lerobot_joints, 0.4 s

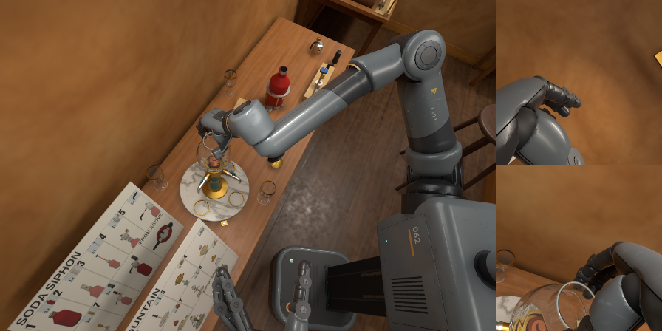R joints -44 146 45 107 87 -64 98, 605 -291 376, 0 0 -100, 75 -66 0, 49, tips 16 13 124, 26 79 125, 6 78 125, -13 42 57. L joints 31 49 7 130 -114 49 -77, 476 55 617, 20 -98 7, -98 -20 -2, 96, tips 17 13 122, 29 -106 123, 6 -107 125, -18 -107 121. Torso joints 727. Base. Camera 537 85 1012, -5 -44 -90, -99 -10 10
{"right_j1.pos": -44.2, "right_j2.pos": 146.4, "right_j3.pos": 44.7, "right_j4.pos": 107.4, "right_j5.pos": 87.3, "right_j6.pos": -64.0, "right_j7.pos": 97.6, "right_grip.pos": 51, "right_thumb_x.pos": 15.7, "right_thumb_y.pos": 12.8, "right_thumb_z.pos": 123.6, "right_index_x.pos": 26.5, "right_index_y.pos": 79.0, "right_index_z.pos": 124.8, "right_middle_x.pos": 5.6, "right_middle_y.pos": 77.5, "right_middle_z.pos": 124.6, "right_ring_x.pos": -13.5, "right_ring_y.pos": 41.8, "right_ring_z.pos": 56.7, "left_j1.pos": 31.0, "left_j2.pos": 49.0, "left_j3.pos": 6.8, "left_j4.pos": 129.8, "left_j5.pos": -113.7, "left_j6.pos": 49.4, "left_j7.pos": -76.6, "left_grip.pos": 100, "left_thumb_x.pos": 16.9, "left_thumb_y.pos": 12.6, "left_thumb_z.pos": 122.0, "left_index_x.pos": 29.1, "left_index_y.pos": -106.0, "left_index_z.pos": 123.5, "left_middle_x.pos": 5.6, "left_middle_y.pos": -106.9, "left_middle_z.pos": 124.6, "left_ring_x.pos": -18.0, "left_ring_y.pos": -107.0, "left_ring_z.pos": 121.0, "t1.pos": 726.9, "forward.pos": 0.0, "left.pos": 0.0, "turn_left.pos": 0.0}

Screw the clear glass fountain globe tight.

{"right_j1.pos": -44.2, "right_j2.pos": 146.2, "right_j3.pos": 44.7, "right_j4.pos": 107.7, "right_j5.pos": 87.2, "right_j6.pos": -64.1, "right_j7.pos": 97.7, "right_grip.pos": 34, "right_thumb_x.pos": 21.7, "right_thumb_y.pos": 52.8, "right_thumb_z.pos": 112.6, "right_index_x.pos": 24.5, "right_index_y.pos": 60.2, "right_index_z.pos": 120.7, "right_middle_x.pos": 5.6, "right_middle_y.pos": 60.5, "right_middle_z.pos": 119.6, "right_ring_x.pos": -13.4, "right_ring_y.pos": 43.2, "right_ring_z.pos": 56.3, "left_j1.pos": 31.0, "left_j2.pos": 49.0, "left_j3.pos": 6.8, "left_j4.pos": 129.8, "left_j5.pos": -113.7, "left_j6.pos": 49.4, "left_j7.pos": -76.7, "left_grip.pos": 100, "left_thumb_x.pos": 16.8, "left_thumb_y.pos": 12.6, "left_thumb_z.pos": 122.0, "left_index_x.pos": 29.1, "left_index_y.pos": -105.9, "left_index_z.pos": 123.5, "left_middle_x.pos": 5.6, "left_middle_y.pos": -106.9, "left_middle_z.pos": 124.6, "left_ring_x.pos": -18.0, "left_ring_y.pos": -107.0, "left_ring_z.pos": 121.0, "t1.pos": 726.9, "forward.pos": 0.1, "left.pos": 0.0, "turn_left.pos": 0.0}
